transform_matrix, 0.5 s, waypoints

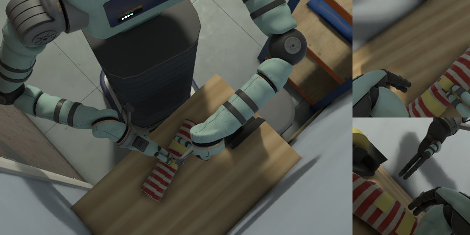R 370 -123 62, 32 28 -91, 81 41 41, 58, tips 13 4 104, 18 75 105, 4 74 105. L 401 -47 129, -54 -34 -77, -64 -42 64, 81, tips 12 10 103, 18 -89 104, 4 -89 106. Base. Camera 533 -165 1335, -18 10 -98, 48 88 0
right matrix: -0.489 0.813 0.316 0.370 0.867 0.414 0.276 -0.123 0.094 0.409 -0.908 0.062; gripper: 0.058; thumb: 0.013 0.004 0.104; index: 0.018 0.075 0.105; middle: 0.004 0.074 0.105
left matrix: 0.543 -0.643 -0.540 0.401 -0.840 -0.420 -0.344 -0.047 -0.006 0.640 -0.768 0.129; gripper: 0.081; thumb: 0.012 0.010 0.103; index: 0.018 -0.089 0.104; middle: 0.004 -0.089 0.106
base: 0.000 0.000 0.000

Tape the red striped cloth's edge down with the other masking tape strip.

right matrix: -0.489 0.813 0.316 0.387 0.867 0.414 0.277 -0.116 0.094 0.409 -0.908 0.055; thumb: 0.013 0.004 0.105; middle: 0.004 0.075 0.105
left matrix: 0.542 -0.646 -0.538 0.400 -0.841 -0.420 -0.342 -0.047 -0.005 0.637 -0.770 0.129; thumb: 0.012 0.011 0.103; middle: 0.004 -0.089 0.105
